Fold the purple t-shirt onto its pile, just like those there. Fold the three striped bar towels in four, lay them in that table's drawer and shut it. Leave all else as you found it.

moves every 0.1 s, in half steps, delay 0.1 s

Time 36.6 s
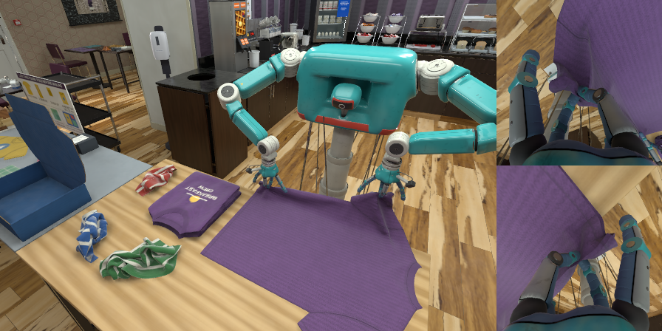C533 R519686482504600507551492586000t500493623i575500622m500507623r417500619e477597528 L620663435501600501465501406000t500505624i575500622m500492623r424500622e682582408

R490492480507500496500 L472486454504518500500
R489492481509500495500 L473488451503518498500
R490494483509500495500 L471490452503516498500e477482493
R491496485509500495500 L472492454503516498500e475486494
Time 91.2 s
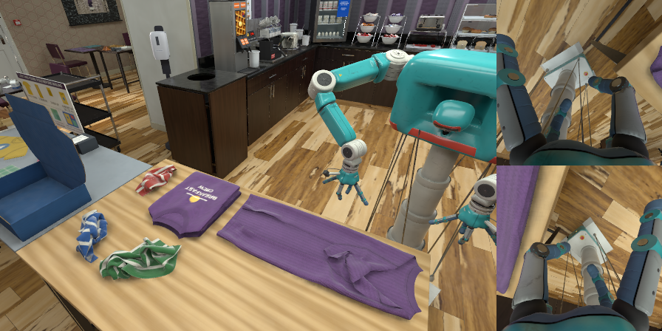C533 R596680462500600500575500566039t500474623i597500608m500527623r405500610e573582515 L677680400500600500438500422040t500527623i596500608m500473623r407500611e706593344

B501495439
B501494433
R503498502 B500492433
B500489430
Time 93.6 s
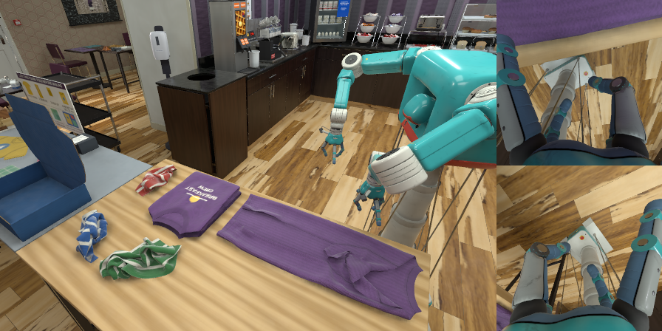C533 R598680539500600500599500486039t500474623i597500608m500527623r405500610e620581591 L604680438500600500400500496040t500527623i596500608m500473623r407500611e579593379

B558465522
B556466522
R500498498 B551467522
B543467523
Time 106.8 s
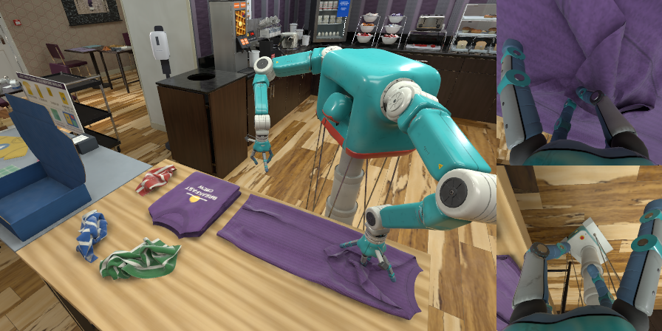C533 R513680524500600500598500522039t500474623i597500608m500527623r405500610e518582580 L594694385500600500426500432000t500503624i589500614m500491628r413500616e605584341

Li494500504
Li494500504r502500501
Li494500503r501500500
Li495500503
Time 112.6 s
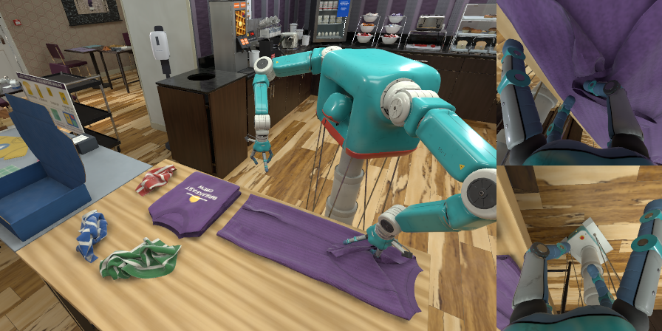C533 R513680524500600500598500521039t500474623i597500608m500527623r405500610e518582580 L605691400503594533490534406029t500522623i593500611m500479622r406500610e618583341

L501498506494500501500e514508501
L503496505494500501500e514508503
L503496505496500499500e514508503
L501496506496500501500
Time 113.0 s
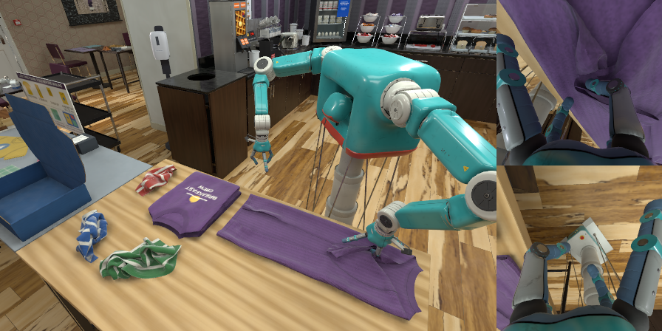C533 R513680524500600500598500522039t500474623i597500608m500527623r405500610e518582580 L605691401503595530490530405030t500522623i596500608m500479623r405500610e621585341

L501496506496500501500
L501496504496500501500
hold
L502498500
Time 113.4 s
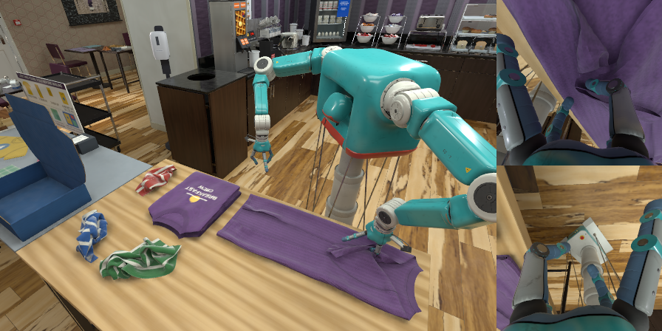C533 R513680524500600500598500522039t500474623i597500608m500527623r405500610e518582580 L605691402503596527489527404030t500522623i596500608m500479623r405500610e622586342

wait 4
L502498500
hold
L502498500
hold
hold
L501500513500504498500e513516505
L503502525500506498500e521528509
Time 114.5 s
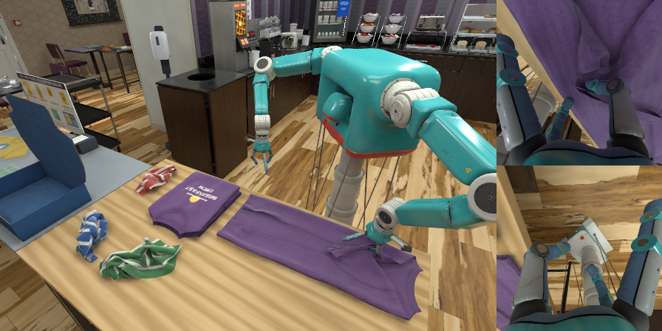C533 R513680524500600500598500521039t500474623i597500608m500527623r405500610e518582580 L605691402503596527489527404030t500522623i596500608m500479623r405500610e623588342

L506502540502508500500e522538513
L504500548502510500500e517542514
L498496545504512499500e503538513
L490492537507516497500
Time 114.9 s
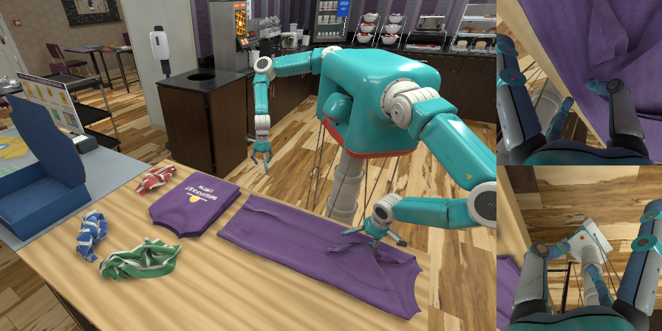C533 R513680524500600500598500522039t500474623i597500608m500527623r405500610e518582580 L606691411506596528483529406030t500522623i596500608m500479623r405500610e626596345

L478486526507522497500
L466478517507528497500
L459470511507532497500
L455468509506532499500
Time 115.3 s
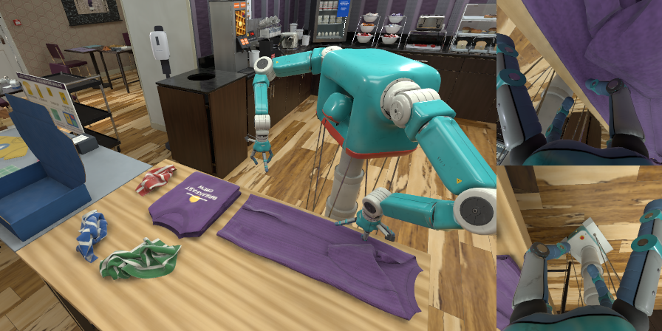C533 R513680524500600500598500521039t500474623i597500608m500527623r405500610e518582580 L600688417513594532467534412030t500522623i596500608m500479623r405500610e617598345

L456472507504532501500
L458476507502532502500
L460480506497532503500
L460484504494530507500
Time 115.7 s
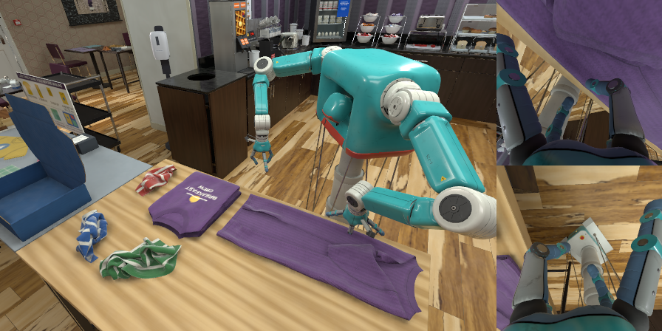C533 R513680524500600500598500521039t500474623i597500608m500527623r405500610e518582580 L591683418520594529447535423030t500522623i596500608m500479623r405500610e606599345

L461486502494530511500
L461486500494532511500e456504507
L462486498492532510500
L462488496492532510500
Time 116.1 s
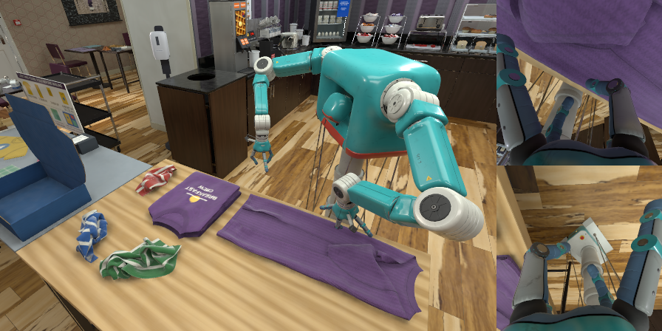C533 R513680524500600500598500522039t500474623i597500608m500527623r405500610e518582580 L582680418519596520428527437030t500522623i596500608m500479623r405500610e597600347

L462488496492532510500
L460490493492532510500
L460490493494532509500
L460490493494530509500
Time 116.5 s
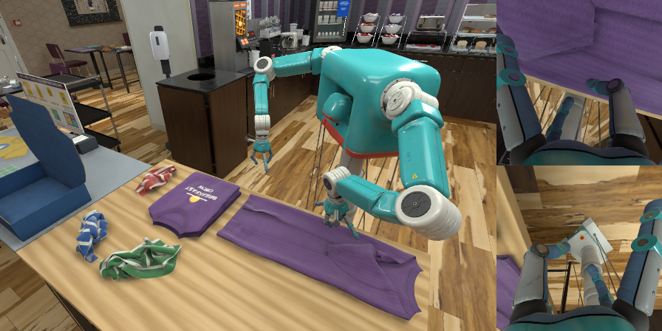C533 R513680524500600500598500522039t500474623i597500608m500527623r405500610e518582580 L573678416515598510413518455030t500522623i596500608m500479623r405500610e590601348

L459490493494530511500
L459492491494532511500
L459492491496532507500
L457492491499530506500
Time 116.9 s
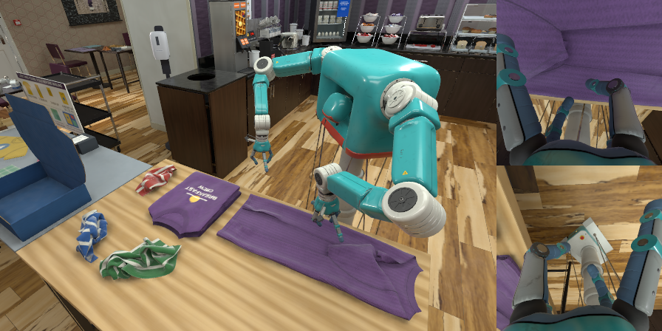C533 R513680524500600500598500522039t500474623i597500608m500527623r405500610e518582580 L564676415510599502403510476030t500522623i596500608m500479623r405500610e583599350

L457492489501528506500
L455492488501530506500e477480501
L454494486501530506500e477480503
L454494486499530506500e479482502
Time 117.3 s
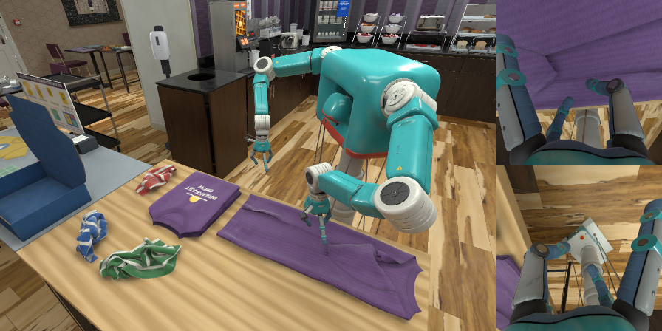C533 R513680524500600500598500521039t500474623i597500608m500527623r405500610e518582580 L554675412506600501400506499030t500522623i596500608m500479623r405500610e578595351

L454494484499530506500
L454494484501528504500
L458494485501526504500
L462494486501524506500
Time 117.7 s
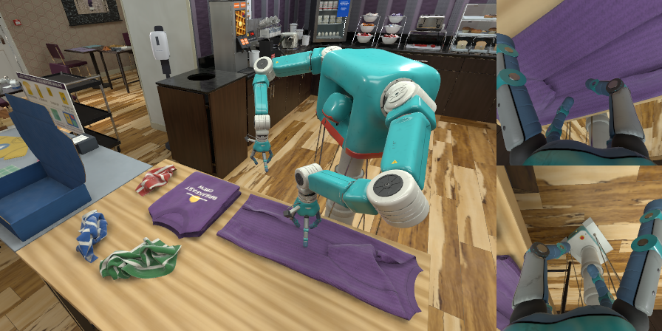C533 R513680524500600500598500521039t500474623i597500608m500527623r405500610e518582580 L543674408503600500402503520030t500522623i596500608m500479623r405500610e575592351

L470496487499520504500
L479496491500514502500
L490498498
hold
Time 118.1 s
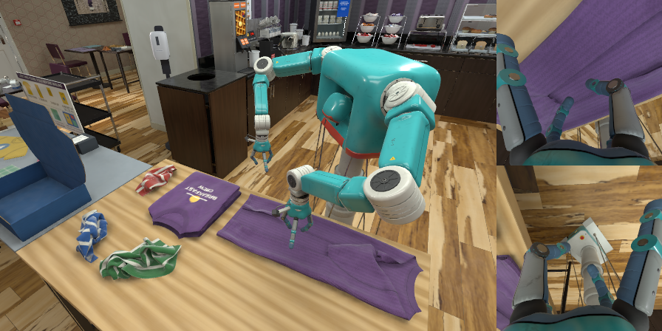C533 R513680524500600500598500522039t500474623i597500608m500527623r405500610e518582580 L537674406501600500406501533030t500522623i596500608m500479623r405500610e574591351

hold
hold
L502496500
R502496500e500502502 Le500500498
Re499504504 Le501504496
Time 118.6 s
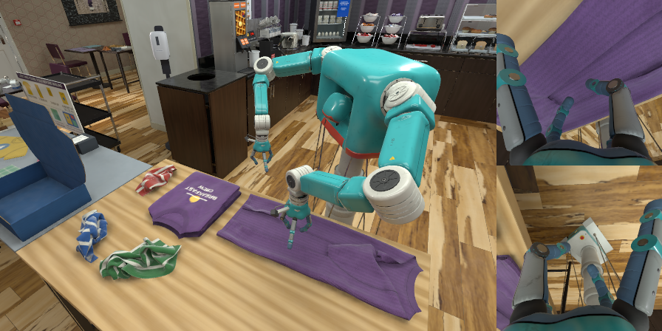C533 R513680524500600500598500522039t500474623i597500608m500527623r405500610e518582580 L537674406500600500406501533030t500522623i596500608m500479623r405500610e573591351

Re499506506 Le501508496
Re499508506 Le501510494
R500494500e498508508 Le502512492
Re498510508 Le502514492
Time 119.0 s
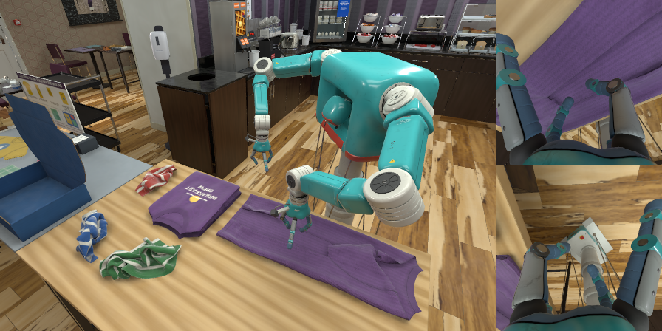C533 R513680524500600500598500521039t500474623i597500608m500527623r405500610e518583582 L537674406500600500406500533030t500522623i596500608m500479623r405500610e574593350

Re498510508 Le502514492
Re500512508 L500494500e502514492
Re500514508 Le501516494
Re500512508 Le501516494
